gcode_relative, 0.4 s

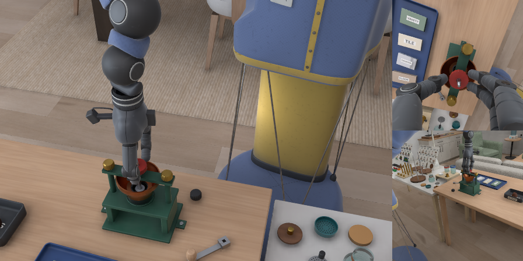R 742 -187 188, -1 0 -100, -93 -37 1, 44, tips 0 -34 177, 15 32 178, -15 32 178. Camera 1332 227 925, -68 -31 -67, -41 91 0

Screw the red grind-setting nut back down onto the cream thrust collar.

G91 G1 X-1.6 Y0.9 Z0.2 A0.2 B-0.3 C41.9 S43.8
